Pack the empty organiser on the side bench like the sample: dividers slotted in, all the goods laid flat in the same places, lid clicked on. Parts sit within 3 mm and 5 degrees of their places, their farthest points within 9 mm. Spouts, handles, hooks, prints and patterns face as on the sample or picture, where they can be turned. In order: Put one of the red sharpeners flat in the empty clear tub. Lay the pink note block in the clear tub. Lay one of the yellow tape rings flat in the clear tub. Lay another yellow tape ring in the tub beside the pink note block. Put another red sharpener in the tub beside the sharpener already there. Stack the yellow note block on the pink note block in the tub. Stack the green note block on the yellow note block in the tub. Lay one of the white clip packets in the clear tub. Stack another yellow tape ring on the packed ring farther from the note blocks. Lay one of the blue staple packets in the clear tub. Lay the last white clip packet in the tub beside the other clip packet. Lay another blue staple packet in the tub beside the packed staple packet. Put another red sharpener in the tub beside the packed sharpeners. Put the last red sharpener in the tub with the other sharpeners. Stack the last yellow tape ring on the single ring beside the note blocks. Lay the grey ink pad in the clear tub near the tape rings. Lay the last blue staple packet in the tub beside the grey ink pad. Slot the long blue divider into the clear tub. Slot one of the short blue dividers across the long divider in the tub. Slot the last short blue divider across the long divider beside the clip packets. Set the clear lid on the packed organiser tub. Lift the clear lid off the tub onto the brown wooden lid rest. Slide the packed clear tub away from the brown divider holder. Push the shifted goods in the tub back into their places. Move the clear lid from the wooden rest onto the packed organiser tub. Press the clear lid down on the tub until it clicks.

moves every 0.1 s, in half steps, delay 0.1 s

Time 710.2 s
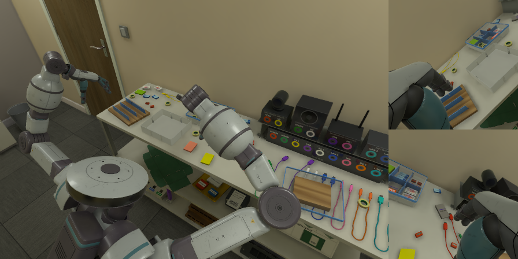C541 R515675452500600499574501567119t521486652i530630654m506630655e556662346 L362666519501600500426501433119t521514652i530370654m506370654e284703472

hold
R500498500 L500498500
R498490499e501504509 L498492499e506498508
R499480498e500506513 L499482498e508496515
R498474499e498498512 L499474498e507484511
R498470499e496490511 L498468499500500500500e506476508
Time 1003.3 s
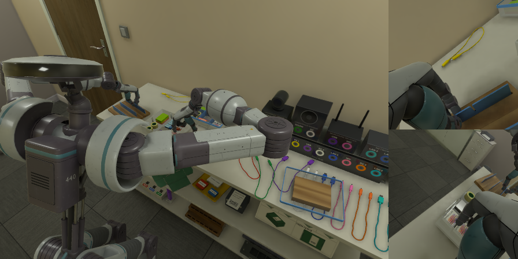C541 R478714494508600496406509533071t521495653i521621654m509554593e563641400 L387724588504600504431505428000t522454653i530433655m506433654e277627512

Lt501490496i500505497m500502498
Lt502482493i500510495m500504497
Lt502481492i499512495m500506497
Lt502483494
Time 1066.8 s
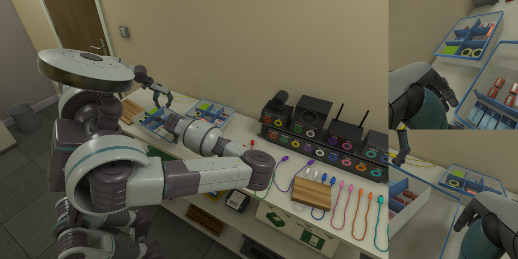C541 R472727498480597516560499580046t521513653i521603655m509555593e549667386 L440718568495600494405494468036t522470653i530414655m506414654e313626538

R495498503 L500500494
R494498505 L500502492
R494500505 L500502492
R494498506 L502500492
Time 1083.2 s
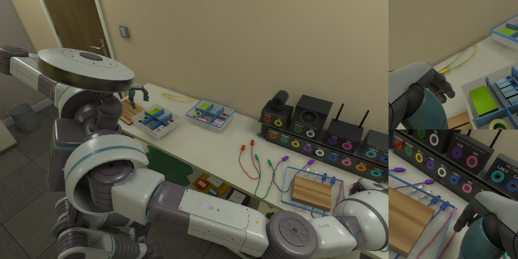C541 R652720385485599507537499593045t522513653i521603655m509555593e551651315 L403712569511599493440501420084t521495653i530390655m505390654e290607505

L501464498
L501468498
L501480498
L500494500
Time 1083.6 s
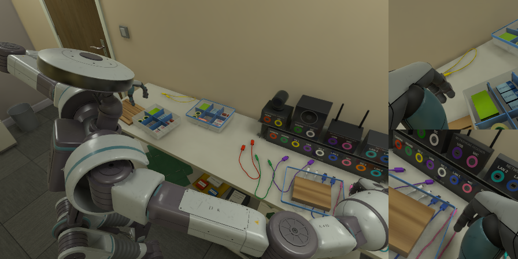C541 R652720385485599507537499593045t522513653i521603655m509555593e551651315 L403705569511599493440501420084t521495653i530390655m505390654e290602502

hold
hold
Li500499500
Lt500502500i499496500m500506499
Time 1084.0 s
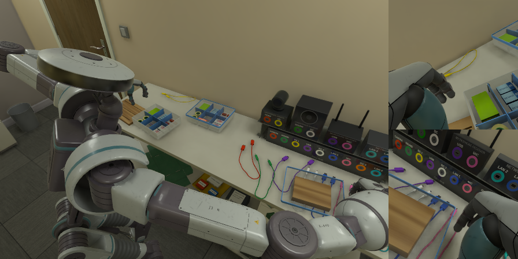C541 R652720385485599507537499593045t522513653i521603655m509555593e551651315 L403704569511599493440501420084t521495653i530390655m505390654e290602502

Lt500508501i497490501m501527489
Lt500514500i494487500m502550463
Lt500515499i493489499m503547446
Lt500511498i495491497m502527452
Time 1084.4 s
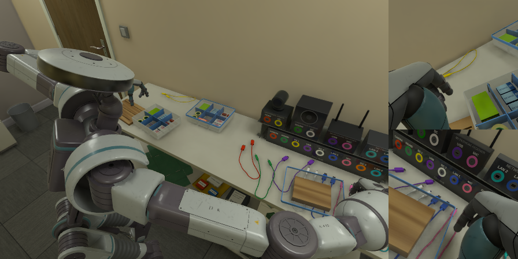C541 R652720385485599507537499593045t522513653i521603655m509555593e551651315 L403704569511599493440501420081t521506654i525377655m506430631e290602502

hold
Lm500501491
Li500496499
hold
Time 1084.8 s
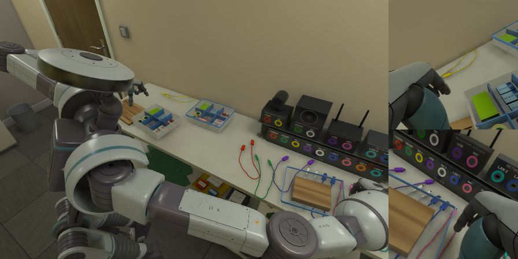C541 R652720385485599507537499593045t522513653i521603655m509555593e551651315 L403704569511599493440501420082t521513652i522375654m508446593e290602502

hold
L500504500t501493501i500505501
L500508500t500489501i499509501
L502516501500502500500t500487501i499511501e498514506
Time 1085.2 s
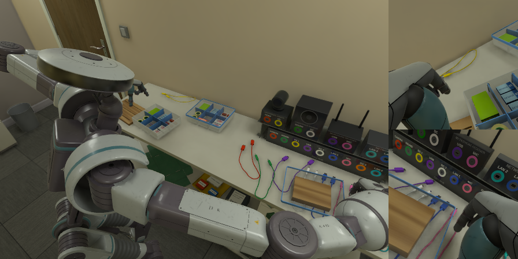C541 R652720385485599507537499593045t522513653i521603655m509555593e551651315 L403705569511599493440501420078t521510653i522377655m508446593e290602502

L502524501t500488500i500507499
L502530501501502498500t500494500
L501532498501504498500t500498500i500497499
L501534498t500491500i500503500m500500499
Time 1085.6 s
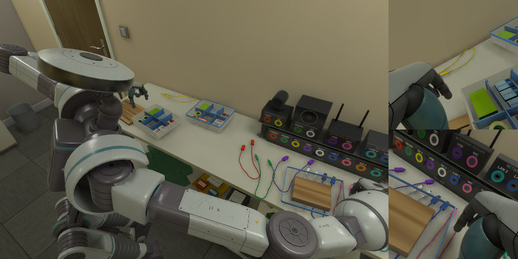C541 R652720385485599507537499593045t522513653i521603655m509555593e551651315 L403710569512599493439501421060t521497653i522388655m508446593e290605504

L500536500500504500500t500498500i500501500m501500500
L502536501t500499500i500503500m501500500
L502536499500504500500i500501500m500500501e500526513
L502532499m499500500
